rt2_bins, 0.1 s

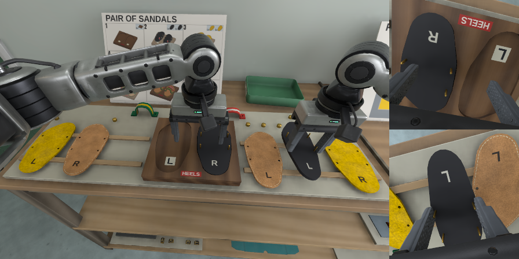R 409 -251 82, 0 0 -100, 2 100 0, 58. L 423 10 84, 1 -1 -100, 2 100 -1, 101. Base. Head 3 46. Camera 120 4 426, 69 4 -72, 5 -100 0

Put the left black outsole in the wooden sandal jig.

0 128 143 129 128 128 128 143 128 147 128 128 129 128 21 128 128 128 128 128
